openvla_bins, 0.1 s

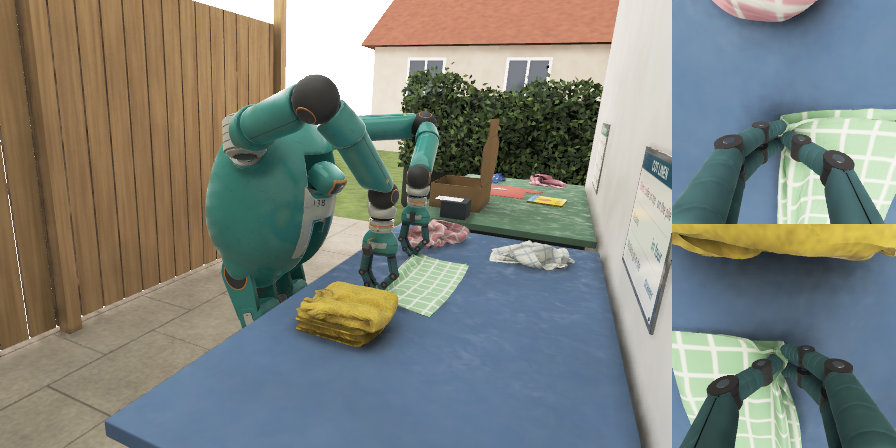R 104 156 1136, -3 97 26, -89 -15 43, 0, tips 0 -9 145, 12 4 145, -12 3 146. L 245 84 1439, -2 96 26, 88 14 -44, 0, tips 0 5 145, 12 -5 146, -12 -7 147. Base. Camera 1290, 4 -97 -26

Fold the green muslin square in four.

128 128 128 128 128 128 0 128 128 128 128 128 128 128 128 128 128 128 128 128 128 128 0 128 128 128 128 128 128 128 128 128 128 128 128
